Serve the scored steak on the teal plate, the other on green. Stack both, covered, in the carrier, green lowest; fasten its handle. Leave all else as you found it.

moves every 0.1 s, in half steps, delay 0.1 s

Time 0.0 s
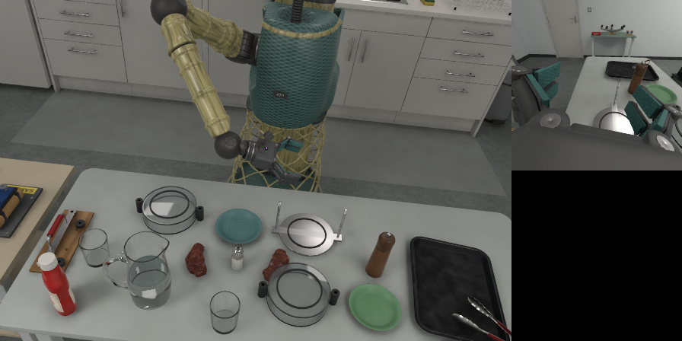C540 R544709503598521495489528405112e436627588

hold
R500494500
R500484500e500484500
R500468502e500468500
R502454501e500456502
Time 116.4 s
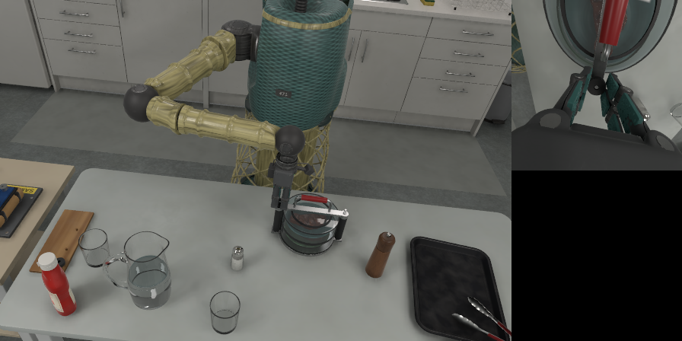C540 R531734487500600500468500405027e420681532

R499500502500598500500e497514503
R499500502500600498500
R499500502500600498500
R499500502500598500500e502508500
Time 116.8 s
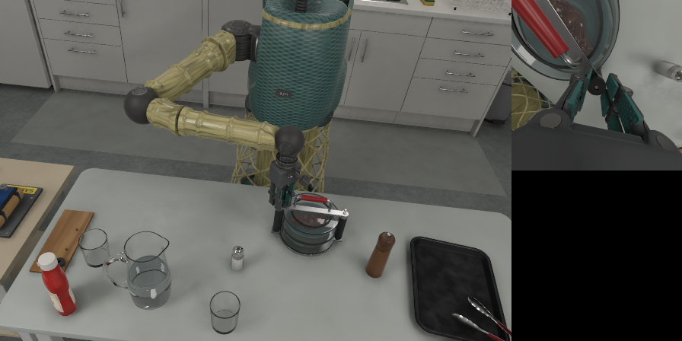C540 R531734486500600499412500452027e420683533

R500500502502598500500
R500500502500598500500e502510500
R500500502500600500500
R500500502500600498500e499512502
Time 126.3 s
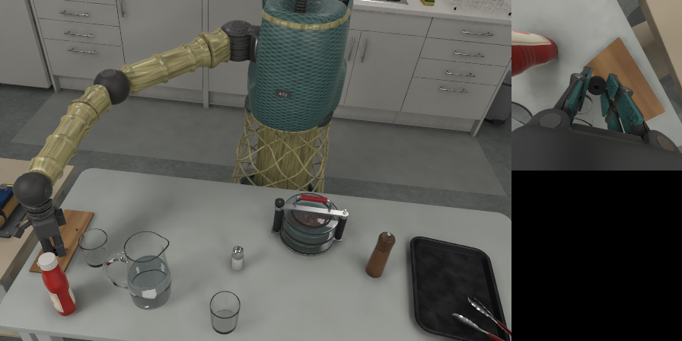C540 R369747442500600500451500587027e389683561

R517374504500488500500
R524372505502482500500e500454500
R532374505502474500500e502456501
R541378507500468500500
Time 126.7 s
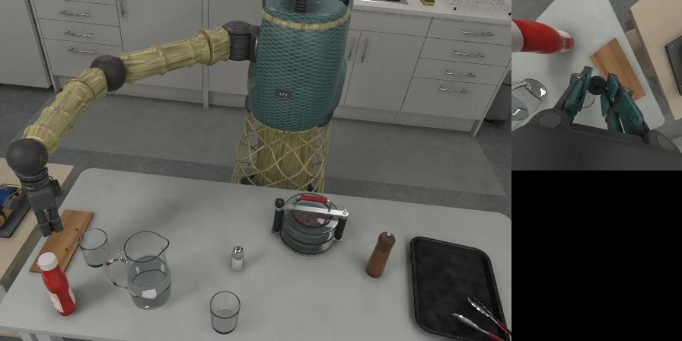C540 R372720443500600500443500582027e388672562

R547380509500462500500
R554382512502456500500
R564386511502454500500
R573392511502454500500e512434499
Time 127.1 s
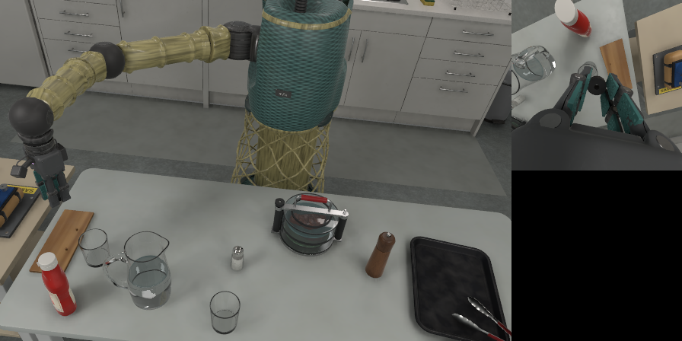C540 R382693445500600499422500563027e388660563

R579398514502452500500e514418505
R587402518500452500500e513410511
R595410518500452500500e517414510
R599420519501452498500e522420507
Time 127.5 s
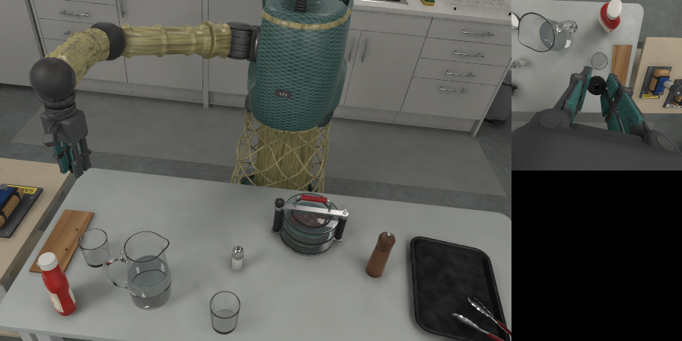C540 R399671448499600499405499531027e390643564

R603428518501454498500e526422506
R610434521502454500500e528434504
R614440522502452500500e531436501
R618448521501452498500e532448494
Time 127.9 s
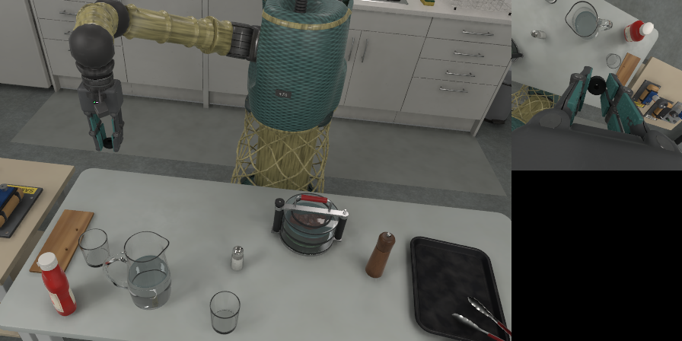C540 R422654452499600500400499495027e396627565

R621454522500452498500e531456492
R623462522500452498500e537452493
R625468523502454500500
R629474522502454500500
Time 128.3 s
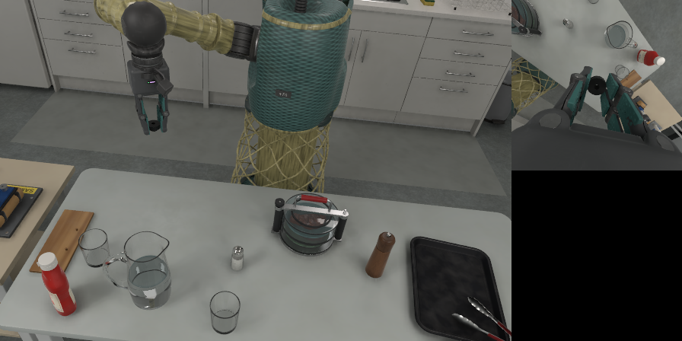C540 R448644457500600499409500459027e403615564

R627482523500452498500
R625490523500452498500
R627496525500454498500
R631500522502454500500
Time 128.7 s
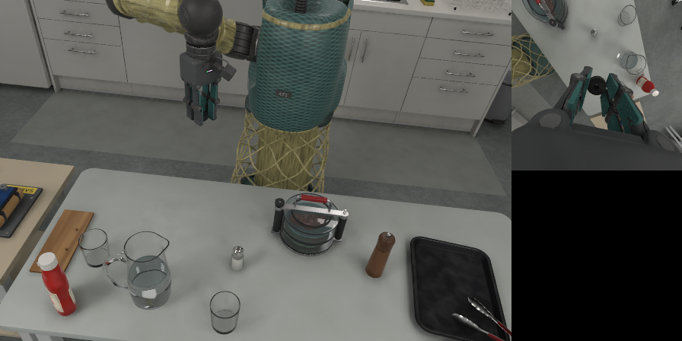C540 R476639462500600499429499429027e412610559

R629506522502452500500
R627512523500452498500e547506458
R623520524500454498500
R625526523500452500500
